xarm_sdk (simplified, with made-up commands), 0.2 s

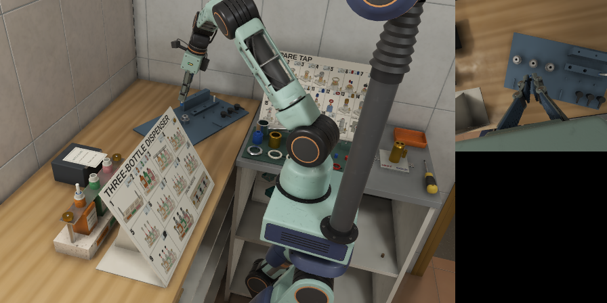R 532 -342 1017, 25 2 -97, 12 -99 1, 6. Base. Camera -11 902 1722, 23 -79 -57, -95 -32 7
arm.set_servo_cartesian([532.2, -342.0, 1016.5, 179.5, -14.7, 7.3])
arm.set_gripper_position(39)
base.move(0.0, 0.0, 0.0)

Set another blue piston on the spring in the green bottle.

arm.set_servo_cartesian([535.8, -279.5, 1033.4, 180.1, -14.4, 15.3])
arm.set_gripper_position(0)
